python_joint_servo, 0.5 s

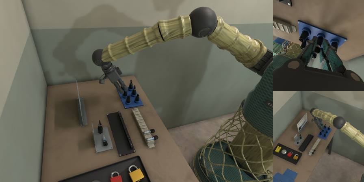R joints 117 4 -32 66 21 -87 151, 785 -481 77, -48 13 -86, -10 -99 -10, 19. Torso joints 542. Base. Camera 1097 240 676, -39 -69 -61, -90 43 9
arm.servo_j([2.047, 0.064, -0.555, 1.156, 0.362, -1.521, 2.634])
arm.gripper.move(0.019)
torso.move(0.542)
base.move(0.000, 0.000, 0.000)

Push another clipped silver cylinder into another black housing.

arm.servo_j([2.051, 0.062, -0.556, 1.165, 0.363, -1.509, 2.633])
arm.gripper.move(0.000)
torso.move(0.541)
